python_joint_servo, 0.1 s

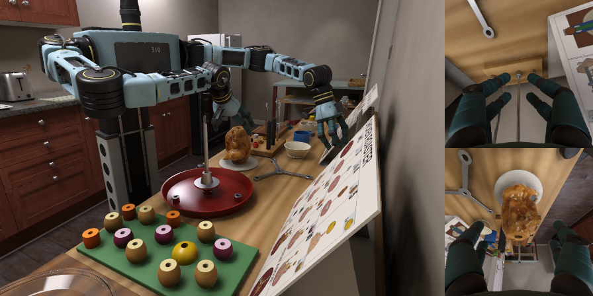R joints 74 7 -85 96 88 -62 -113, 340 186 960, -18 55 -81, -95 -31 0, 110, tips 19 -63 131, 19 63 132, -19 63 131, -19 -63 131. L joints 84 55 -94 76 79 -58 -66, 631 358 922, 40 -1 -91, 2 100 -1, 25, tips 18 21 131, 19 -21 131, -19 -21 131, -19 21 131. Torso joints 707. Base. Camera 929 -463 1197, -66 67 -34, 71 70 -2
right.servo_j([1.292, 0.115, -1.476, 1.669, 1.527, -1.076, -1.979])
right.gripper.move(0.110)
right.move_thumb(0.019, -0.063, 0.131)
right.move_index(0.019, 0.063, 0.132)
right.move_middle(-0.019, 0.063, 0.131)
right.move_ring(-0.019, -0.063, 0.131)
left.servo_j([1.468, 0.960, -1.638, 1.334, 1.386, -1.018, -1.156])
left.gripper.move(0.025)
left.move_thumb(0.018, 0.021, 0.131)
left.move_index(0.019, -0.021, 0.131)
left.move_middle(-0.019, -0.021, 0.131)
left.move_ring(-0.019, 0.021, 0.131)
torso.move(0.707)
base.move(0.000, 0.000, 0.000)

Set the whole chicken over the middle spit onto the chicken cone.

right.servo_j([1.228, 0.026, -1.538, 1.543, 1.509, -1.023, -2.081])
right.gripper.move(0.109)
right.move_thumb(0.019, -0.062, 0.131)
left.servo_j([1.462, 0.958, -1.640, 1.332, 1.384, -1.011, -1.154])
left.gripper.move(0.026)
torso.move(0.710)
